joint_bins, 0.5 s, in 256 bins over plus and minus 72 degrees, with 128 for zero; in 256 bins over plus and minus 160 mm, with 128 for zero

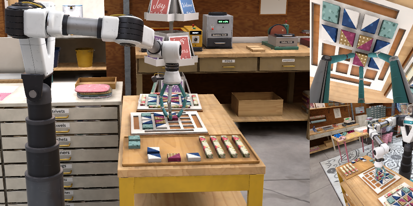R joints 87 1 -108 83 88 -72 0, 548 145 32, 0 -1 -100, 12 99 -1, 49, tips 0 -31 199, 27 16 199, -26 15 199. Torso joints 404. Base. Camera 659 -1818 605, -9 96 -25, 100 9 -1

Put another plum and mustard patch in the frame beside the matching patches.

128 128 128 128 128 128 128 50 128 128 128 128 128 128 128 128 128 128 128 128 128
